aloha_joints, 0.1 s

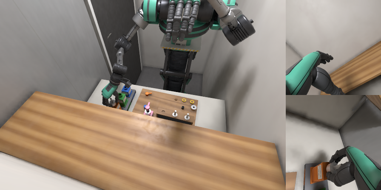R joints 36 38 -30 92 16 -85 57, 571 -319 162, 0 0 -100, 82 -57 0, 26, tips 17 27 124, 24 66 125, 6 71 125, -10 43 56, -22 42 51. L joints 96 8 -48 83 25 -96 46, 582 2 624, 50 0 -87, -87 0 -50, 96, tips 15 12 123, 21 -106 124, 4 -106 125, -13 -107 122, -28 -104 102. Torso joints 354. Base. Camera 980 46 855, -57 -23 -78, -28 96 -8
[1.677, 0.147, -0.834, 1.453, 0.445, -1.684, 0.798, 1.00, 0.015, 0.012, 0.123, 0.021, -0.106, 0.124, 0.004, -0.106, 0.125, -0.013, -0.107, 0.122, -0.028, -0.104, 0.102, 0.626, 0.655, -0.517, 1.597, 0.281, -1.482, 1.000, 0.27, 0.017, 0.027, 0.124, 0.024, 0.066, 0.125, 0.006, 0.071, 0.125, -0.010, 0.043, 0.056, -0.022, 0.042, 0.051, 0.354, 0.000, 0.000, 0.000]

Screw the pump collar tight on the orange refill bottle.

[1.678, 0.146, -0.834, 1.452, 0.444, -1.684, 0.798, 1.00, 0.015, 0.012, 0.123, 0.021, -0.106, 0.124, 0.004, -0.106, 0.125, -0.013, -0.107, 0.122, -0.028, -0.104, 0.102, 0.628, 0.647, -0.519, 1.591, 0.269, -1.494, 1.019, 0.11, 0.022, 0.052, 0.115, 0.021, 0.056, 0.122, 0.006, 0.056, 0.120, -0.010, 0.043, 0.055, -0.021, 0.041, 0.051, 0.354, 0.000, 0.000, 0.000]
